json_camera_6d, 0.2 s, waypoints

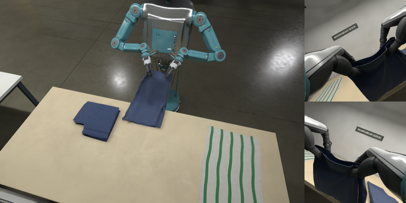R -3 -200 1256, 29 93 22, -15 27 -95, 0, tips 14 37 126, 22 52 126, 4 52 126. L 107 -179 1240, -45 84 30, 21 -23 95, 0, tips 14 -36 126, 21 -50 125, 9 -52 126. Base. Camera 1951, 1 -60 -80
{"right": {"position": [-0.003, -0.200, 1.256], "rotation": [0.946, -0.242, -0.218, -0.151, 0.268, -0.952], "gripper": 0.000, "thumb": [0.014, 0.037, 0.126], "index": [0.022, 0.052, 0.126], "middle": [0.004, 0.052, 0.126]}, "left": {"position": [0.107, -0.179, 1.240], "rotation": [-0.869, -0.488, 0.074, 0.209, -0.228, 0.951], "gripper": 0.000, "thumb": [0.014, -0.036, 0.126], "index": [0.021, -0.050, 0.125], "middle": [0.009, -0.052, 0.126]}, "base": [0.000, 0.000, 0.000]}

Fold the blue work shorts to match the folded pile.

{"right": {"position": [-0.003, -0.200, 1.256], "rotation": [0.946, -0.244, -0.214, -0.145, 0.271, -0.951], "gripper": 0.000, "thumb": [0.019, 0.074, 0.108], "index": [0.018, 0.028, 0.115], "middle": [0.005, 0.040, 0.119]}, "left": {"position": [0.107, -0.178, 1.241], "rotation": [-0.870, -0.488, 0.074, 0.209, -0.228, 0.951], "gripper": 0.000, "thumb": [0.020, -0.074, 0.107], "index": [0.018, -0.027, 0.114], "middle": [0.005, -0.039, 0.119]}, "base": [0.000, 0.000, 0.000]}
